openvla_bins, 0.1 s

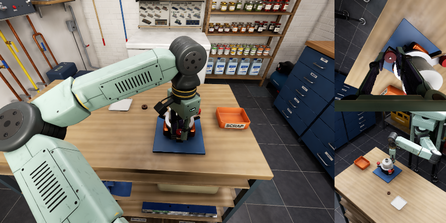R 43 64 494, 0 76 65, -53 -55 65, 26. Base. Camera 474, 0 -76 -65

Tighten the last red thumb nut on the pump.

128 128 128 128 98 102 86 128 128 128
